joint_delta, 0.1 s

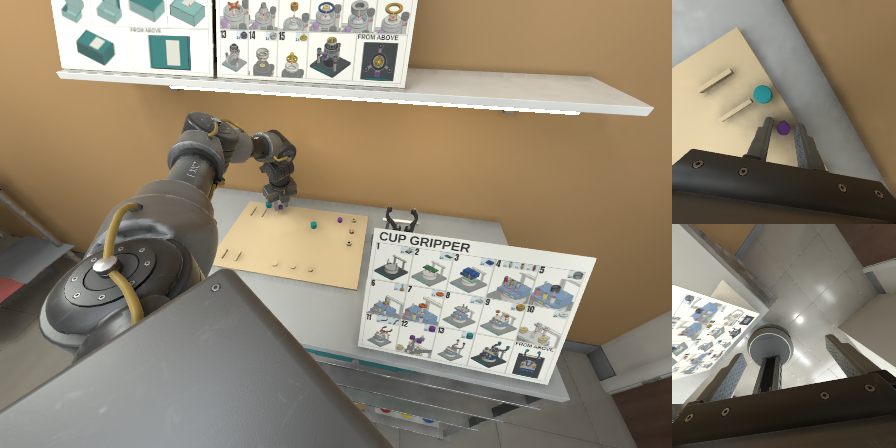R joints 134 30 -119 93 -84 36 145, 528 -288 376, 0 0 -100, 0 -100 0, 110. L joints 88 61 -123 57 -56 0 -11, 497 719 24, 7 28 -96, 98 -22 0, 30. Torso joints 818. Base. Head 44 44. Camera 110 57 638, 52 49 -70, 69 -73 0

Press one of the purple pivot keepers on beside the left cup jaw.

L500501500501500499501470 B500500500
